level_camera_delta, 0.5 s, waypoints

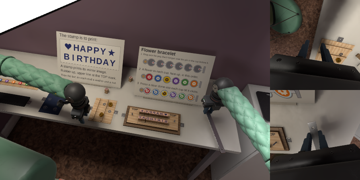R 422 850 551, 0 100 1, 100 0 9, 21. L -240 846 497, 0 100 0, 17 0 99, 36. Camera 1724, 2 78 63, 100 -3 0

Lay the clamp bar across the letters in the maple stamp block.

R345501492499436500479 L500500500
